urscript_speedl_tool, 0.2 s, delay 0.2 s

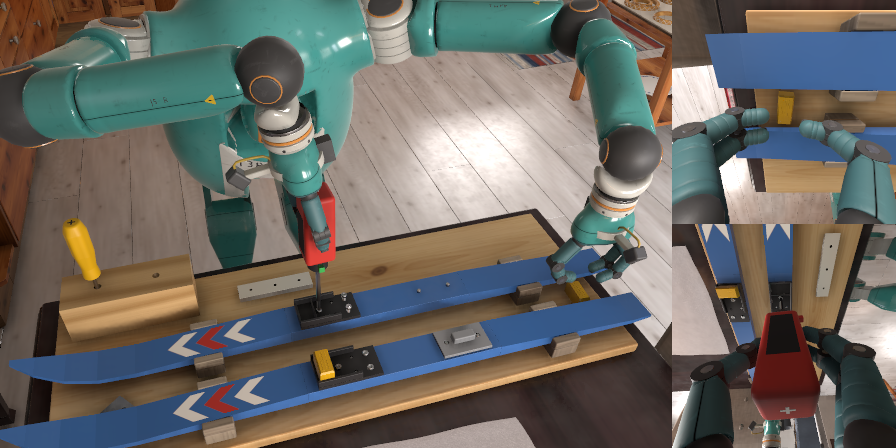R -29 516 594, 18 98 8, -29 -2 96, 35, tips 0 -27 145, 12 25 146, -12 26 146. L 380 676 656, 0 100 0, -98 0 -22, 29, tips 0 24 130, 12 -22 131, -12 -23 131. Base. Camera 740, 0 65 76, 100 1 0

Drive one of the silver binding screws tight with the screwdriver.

speedl(in_tool([-0.022, 0.004, -0.063, 0.00, 0.00, 0.00]), a=5) # right
rq_move(214) # right
set_thumb([0.000, 0.000, 0.000]) # right
set_index([0.000, 0.000, 0.000]) # right
set_middle([0.000, 0.000, 0.000]) # right
speedl(in_tool([0.000, 0.000, 0.000, 0.00, 0.00, 0.00]), a=5) # left
rq_move(195) # left
set_thumb([0.000, 0.000, 0.000]) # left
set_index([0.000, 0.000, 0.000]) # left
set_middle([0.000, 0.000, 0.000]) # left
set_base([0.000, 0.000, 0.00])
